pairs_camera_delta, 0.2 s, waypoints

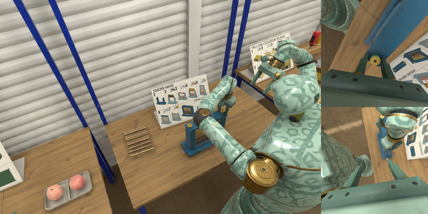R 506 -101 1030, -39 80 46, -43 -60 68, 74. L 376 23 1211, 9 71 70, -74 -42 52, 36. Base. Camera 1139, -9 -71 -70

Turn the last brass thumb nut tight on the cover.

R: position x=+0 y=+0 z=+0 rotation rx=+0.1 ry=+0.0 rz=+0.0 | L: position x=+0 y=+0 z=+0 grip=-32 | base forward=+0 left=+0 turn_left=+0.0
